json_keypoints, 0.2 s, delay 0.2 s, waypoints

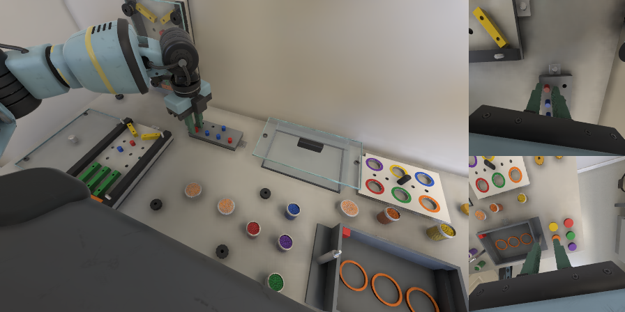R 373 -366 182, 0 0 -100, 0 -100 0, 26. L 529 293 37, 0 0 -100, 97 -26 0, 20. Base. Camera 210 30 430, 55 24 -80, 40 -91 0
{"right": {"points": [372.2, -366.3, 302.1, 372.6, -343.5, 182.1, 372.6, -389.3, 182.1]}, "left": {"points": [529.1, 292.8, 156.7, 548.8, 288.1, 36.8, 510.2, 298.3, 36.7]}, "base": [0.0, 0.0, 0.000]}

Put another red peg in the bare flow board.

{"right": {"points": [372.7, -366.0, 302.6, 372.7, -343.0, 182.6, 372.7, -388.9, 182.6]}, "left": {"points": [529.4, 293.2, 151.2, 542.4, 289.8, 31.2, 516.4, 296.3, 31.2]}, "base": [0.4, 0.0, 0.001]}
